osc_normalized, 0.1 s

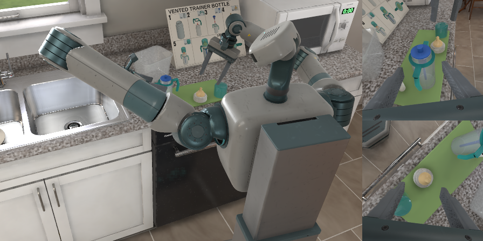R 587 -6 130, 9 29 -95, 67 69 27, 76. L 568 239 138, 38 -75 -54, -89 -46 0, 82. Base. Camera -729 523 1008, 75 -23 -62, -27 -96 3

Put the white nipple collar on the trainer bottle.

[0.014, 0.046, -0.023, -0.095, 0.010, 0.194, -0.19, -0.005, 0.021, -0.055, -0.016, -0.007, -0.007, -0.29, 0.000, 0.000, 0.000]
